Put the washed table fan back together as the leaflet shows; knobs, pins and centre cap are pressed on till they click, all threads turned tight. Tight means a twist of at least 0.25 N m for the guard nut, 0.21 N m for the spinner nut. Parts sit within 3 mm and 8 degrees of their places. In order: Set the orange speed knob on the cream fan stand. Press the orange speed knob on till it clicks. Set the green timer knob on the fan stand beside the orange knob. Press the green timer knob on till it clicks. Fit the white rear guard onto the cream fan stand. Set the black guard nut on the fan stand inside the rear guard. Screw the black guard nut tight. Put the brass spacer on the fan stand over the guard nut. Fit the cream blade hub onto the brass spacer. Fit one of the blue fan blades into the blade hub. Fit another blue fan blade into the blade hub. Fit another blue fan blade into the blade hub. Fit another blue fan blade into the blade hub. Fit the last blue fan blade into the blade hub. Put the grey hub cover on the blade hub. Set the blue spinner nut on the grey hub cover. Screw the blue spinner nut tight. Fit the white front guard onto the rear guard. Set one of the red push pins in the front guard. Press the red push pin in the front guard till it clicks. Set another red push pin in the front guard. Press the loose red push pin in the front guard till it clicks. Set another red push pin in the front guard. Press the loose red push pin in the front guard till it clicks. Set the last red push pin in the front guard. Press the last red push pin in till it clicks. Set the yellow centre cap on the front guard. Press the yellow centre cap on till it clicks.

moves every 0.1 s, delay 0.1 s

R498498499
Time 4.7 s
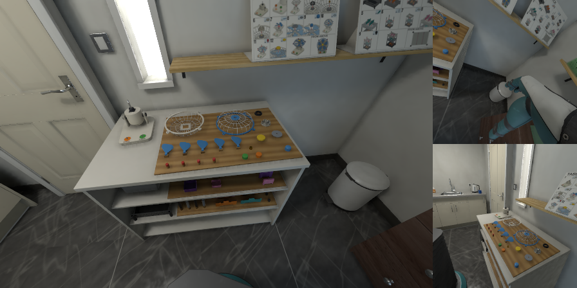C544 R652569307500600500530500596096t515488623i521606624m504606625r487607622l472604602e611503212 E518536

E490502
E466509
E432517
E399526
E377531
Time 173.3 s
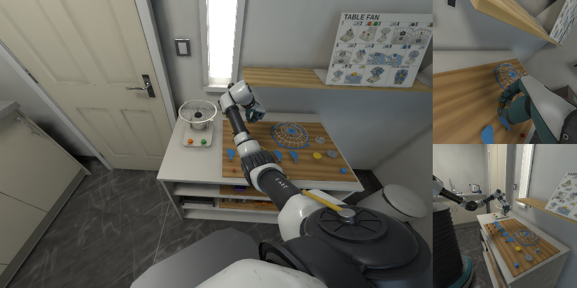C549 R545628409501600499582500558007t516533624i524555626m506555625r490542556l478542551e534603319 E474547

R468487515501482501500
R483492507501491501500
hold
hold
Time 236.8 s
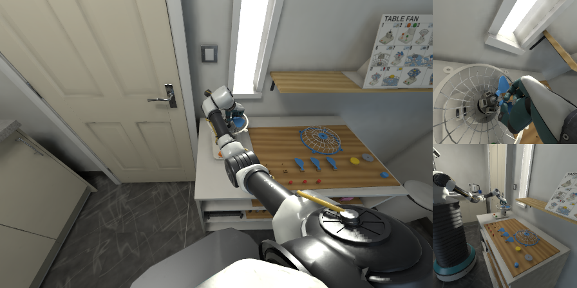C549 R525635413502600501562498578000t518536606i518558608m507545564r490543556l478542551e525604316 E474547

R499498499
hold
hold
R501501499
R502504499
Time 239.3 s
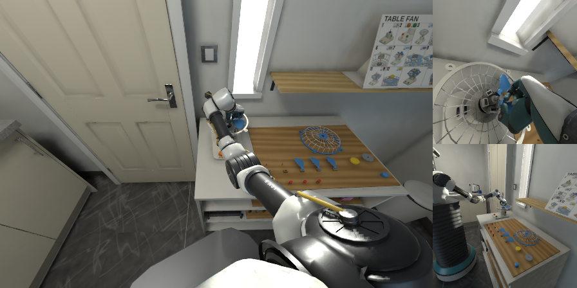C549 R525637414502600501559498581000t518536606i518558607m507545564r490543556l478542551e526605316 E474547

hold
R500502499
R500505499500499500500
R500505500500494499500
R501501501501488500500
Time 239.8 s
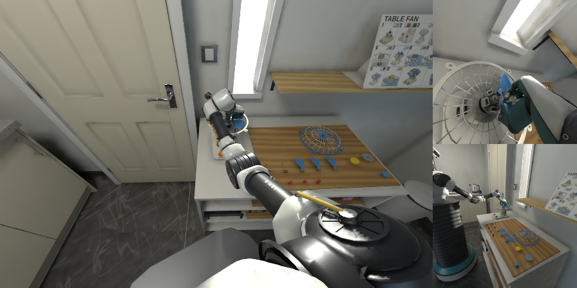C549 R525638414502600501559498581000t518536606i518558607m507545564r490543556l478542551e526605315 E474547

R501498502501480500500
R502498504500474500500
R502498505500470500500
R501498505500469500500
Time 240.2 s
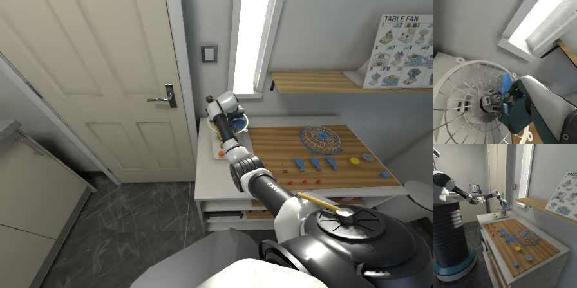C549 R526639415502600501535498594000t518536606i518558607m507545564r490543556l478542551e532608314 E474547

R500498505501469500500
R499498505501469500500
R499498505500469500500
R499498505500469500500
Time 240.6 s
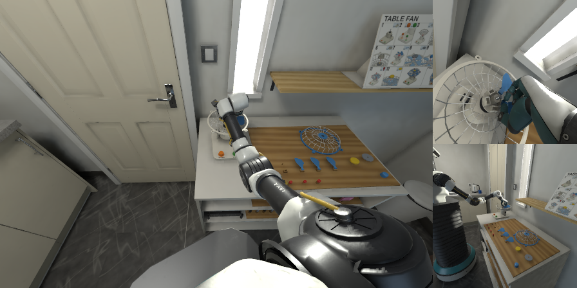C549 R526639418502600503496497600000t518536606i518558607m507545564r490543556l478542551e539608315 E474547

R498498505500469500500
R497498504500470500500
R497498503500475500500
R497498502500481501500
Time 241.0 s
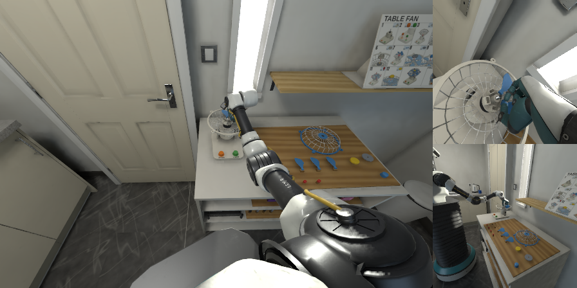C549 R525639420501600503458498591000t518536606i518558607m507545564r490543556l478542551e543603320 E474547

R498498500500489501500
R499498499t500506497i501494497m500500499
Rt500502499i500498499m500500499
Rt500499500i500501500m500500501
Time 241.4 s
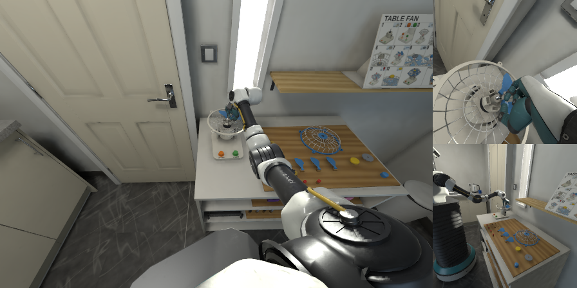C549 R525639421499600502446498584000t518536606i518558607m507545563r490543556l478542551e544601321 E474547

Rt500496501i499503500m500500501
Ri499504500
Rt500497500m500500501r500499501l500499501
Ri500502500m500499505r500499502l500500503
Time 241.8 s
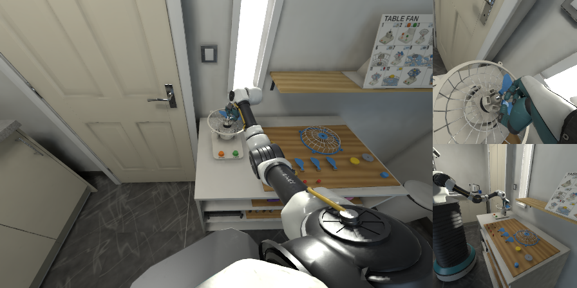C549 R525639421499600502446498584005t517533607i518561608m507545564r490543556l478542551e544601321 E474547

Rm500499507r500497504l500499504
R500496499t500499500m500499507r500498507l501498506
R500489499m500500505
R500480499m500500503r500500504l501500502
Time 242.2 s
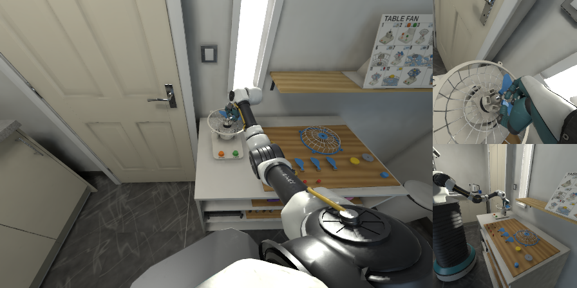C549 R525639421499600502446498584006t517532606i518563608m507543571r490540562l478540557e544601321 E474547

R499473498r500500502l500500502
R499471498m499500501r500500502
R499479498
R500489498l501499501
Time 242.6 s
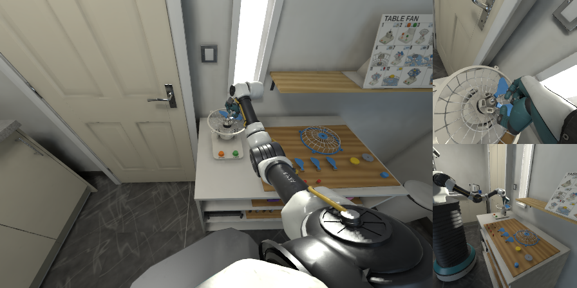C549 R525630421499600503446497584007t517531606i518563608m506543574r490540566l478540559e544599322 E474547

hold
hold
hold
R511498490500494499500t500502499i500498499l500500499
R523498480500486499500t500505498i500496498m500500498r500500498l500501498
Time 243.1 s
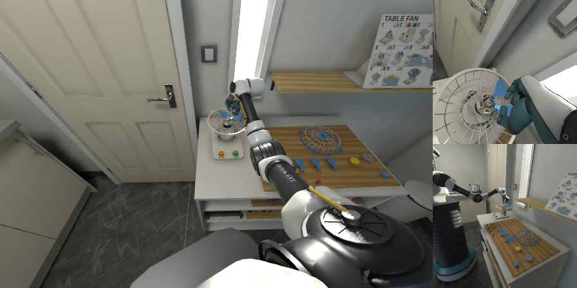C549 R525629420499600502446498584007t517531606i518563608m506543574r490540566l479539560e546599322 E474547

R538498470500478499500t500502499i500498499m501500500r500500499l500500499
R545498464499474499500t500499501i500500501m500500501r500500501l500500501
R550498461499471499500r500500501
R550499459498470499500
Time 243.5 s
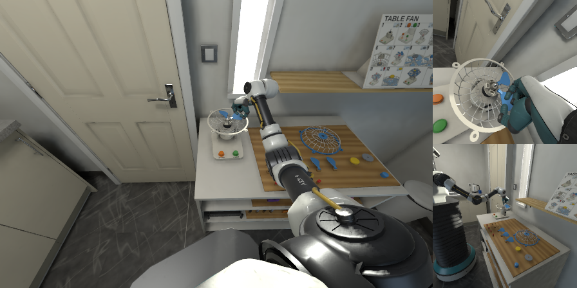C549 R539629410501600502425499567004t517533606i518561607m506543574r490540566l479539559e565601317 E474547

R550501460498470500500
R549504460498471500500
R549508461499473499500
R548513461499477499500
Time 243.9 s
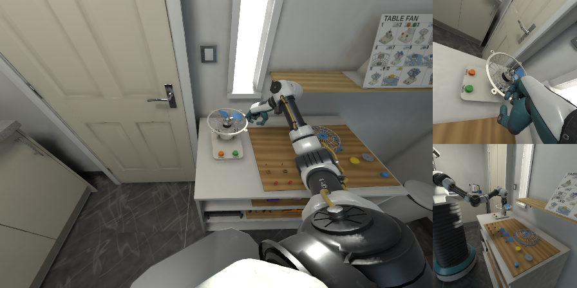C549 R557631396501600501406501535005t517532607i518561608m506543574r490540566l478539560e585595311 E474547

R547518462499484499500
R547522462499489499500
R545525464499493499500
R544528465499494499500
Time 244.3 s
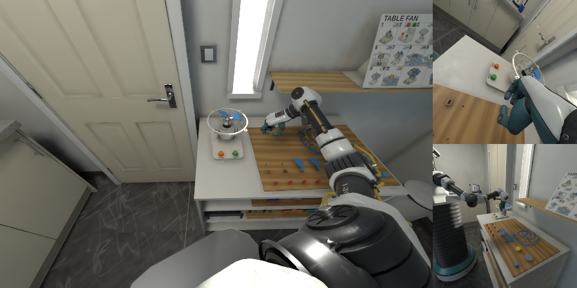C549 R575638383503600501401502515005t517532607i518561608m506543574r490540566l478539560e601588301 E474547

R542531465499494499500
R542532466499494499500
R541532466499494499500
R540531468500494499500
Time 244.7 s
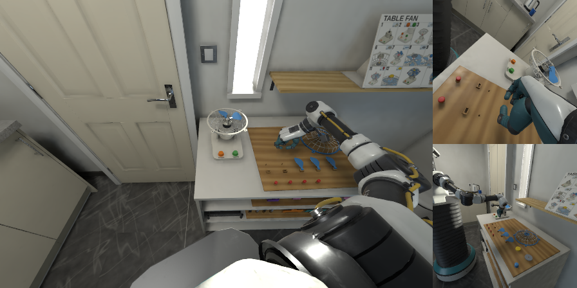C548 R591650371504600500400504507005t517532607i518561608m506543574r490540566l478539560e609582295 E474547

R535527471500494499500
R528522476500496499500
R515512485
R505504493500499499500
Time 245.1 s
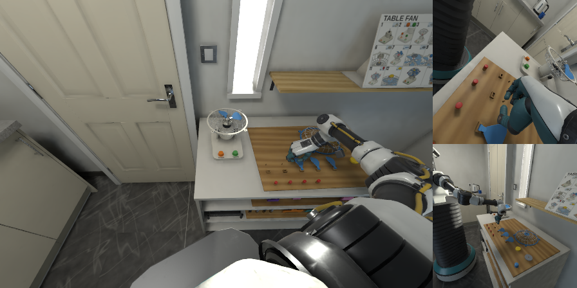C548 R603660362504600500400504501005t517532607i518561608m506543574r490540566l478539560e610581292 E474547

hold
hold
hold
hold
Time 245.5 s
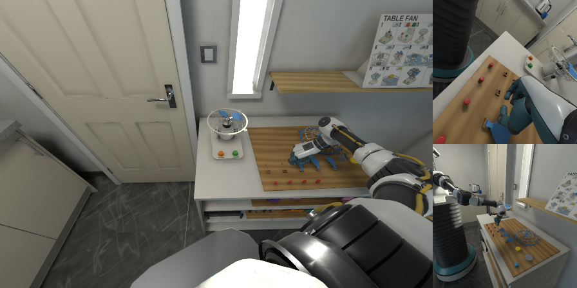C548 R605662361505600500400505500005t517532607i518561608m506543574r490540566l478539560e610582292 E474547

hold
R498498499
hold
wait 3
B498495500
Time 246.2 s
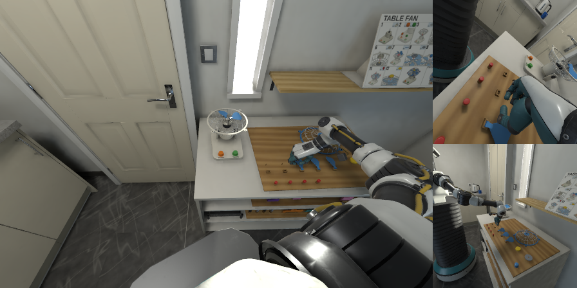C548 R604662361505600500400505500005t517532607i518561608m506543574r490540566l478539560e610582292 E474547

B494487500
R500498498 B490479500
B489477500
B490479500
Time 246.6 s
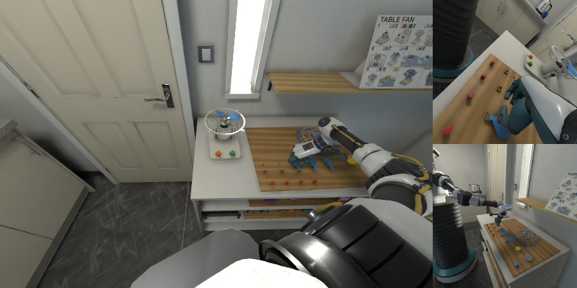C548 R605662360505600500400505500005t517532607i518561608m506543574r490540566l478539560e611582292 E474547

B494487500
hold
hold
hold
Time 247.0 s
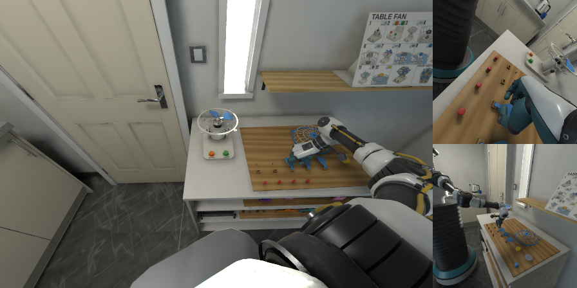C548 R603661360505600500400505500005t517532607i518561608m506543574r490540566l478539560e610581292 E474547

hold
hold
hold
hold
